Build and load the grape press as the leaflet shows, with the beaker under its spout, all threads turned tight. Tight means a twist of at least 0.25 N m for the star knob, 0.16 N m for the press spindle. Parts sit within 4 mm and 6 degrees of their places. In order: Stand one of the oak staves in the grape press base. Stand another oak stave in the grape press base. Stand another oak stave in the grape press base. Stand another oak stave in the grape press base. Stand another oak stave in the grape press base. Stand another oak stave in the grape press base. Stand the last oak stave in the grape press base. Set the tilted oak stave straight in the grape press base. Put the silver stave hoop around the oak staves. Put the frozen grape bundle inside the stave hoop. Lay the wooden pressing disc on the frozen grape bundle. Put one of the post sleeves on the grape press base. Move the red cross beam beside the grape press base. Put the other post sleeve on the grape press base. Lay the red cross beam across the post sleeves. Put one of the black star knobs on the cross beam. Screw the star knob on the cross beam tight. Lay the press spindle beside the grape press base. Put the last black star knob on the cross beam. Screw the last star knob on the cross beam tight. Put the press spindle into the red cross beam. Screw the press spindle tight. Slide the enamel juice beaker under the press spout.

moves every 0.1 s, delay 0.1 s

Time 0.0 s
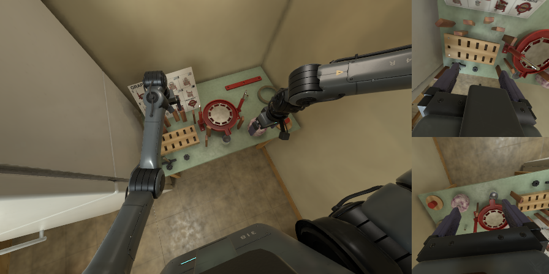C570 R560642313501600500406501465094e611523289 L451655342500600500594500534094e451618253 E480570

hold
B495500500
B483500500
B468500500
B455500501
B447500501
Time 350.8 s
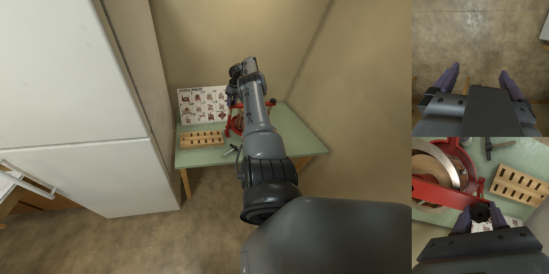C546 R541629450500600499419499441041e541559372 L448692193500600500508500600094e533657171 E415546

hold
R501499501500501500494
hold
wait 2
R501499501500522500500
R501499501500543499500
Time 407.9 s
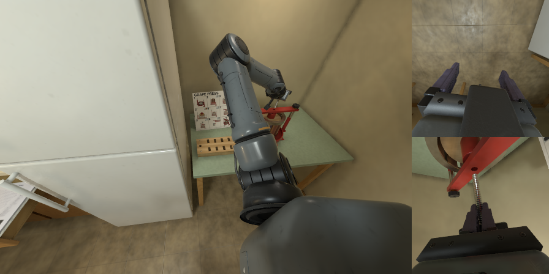C546 R610607439552554566421500562012e516532361 L448692193500600500508500600094e533657172 E415546

R499511502
R500508501
hold
R498502500
hold
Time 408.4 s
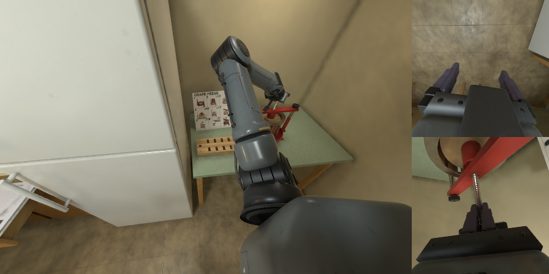C546 R610610440552554566421500562012e517533362 L448692193500600500508500600094e533657172 E415546

hold
R499502500499508501500
R499502500499515501500
R498502500500517500500
R498502500500517500500
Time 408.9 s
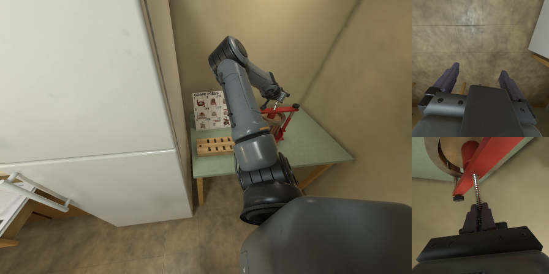C546 R610610439561555557432500573012e515533362 L448692193500600500508500600094e533657171 E415546

R498502501499518501500
R498502501500518501500
R498502501500517501500
R498502501500517500500
R498502501500517500500
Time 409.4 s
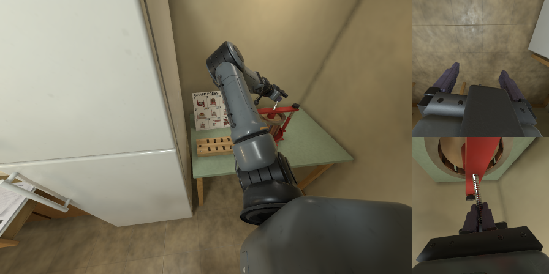C546 R610610439577555533461500592012e513536363 L448692193500600500508500600094e533657171 E415546

R498502501500517501500
R498502501500517501500
R498501502500517500500
R498501502500517500500
R498501502500517500500
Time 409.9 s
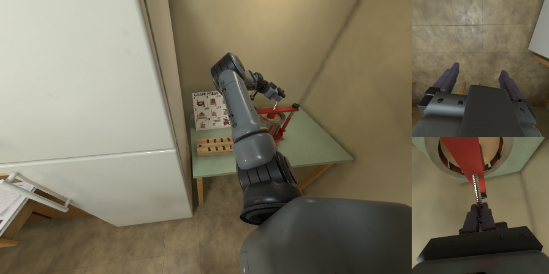C546 R610611439584555505494500600012e517545367 L448692193500600500508500600094e533657172 E415546

R498501502500517500500
R498501502500516501500
R498498502500510501500
R498495503
hold
